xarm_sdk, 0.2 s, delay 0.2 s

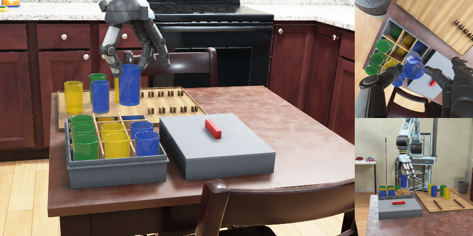R 768 20 982, 2 3 -100, 59 81 4, 51, tips 0 -39 176, 30 101 174, 0 35 178, -30 95 177. Camera 1056 -1082 1247, -14 93 -33, 99 16 3
arm.set_servo_cartesian([768.4, 19.9, 982.5, 177.8, -0.2, 144.0])
arm.set_gripper_position(282)
arm.move_thumb(0.0, -38.8, 175.6)
arm.move_index(30.3, 100.5, 174.4)
arm.move_middle(0.0, 35.0, 177.8)
arm.move_ring(-30.3, 94.6, 176.6)

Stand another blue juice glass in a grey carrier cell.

arm.set_servo_cartesian([791.7, -4.3, 968.8, 177.8, 0.2, 143.3])
arm.set_gripper_position(199)
arm.move_thumb(0.0, -24.9, 172.5)
arm.move_index(30.3, 100.4, 174.4)
arm.move_middle(0.0, 14.8, 172.2)
arm.move_ring(-30.3, 94.5, 176.7)
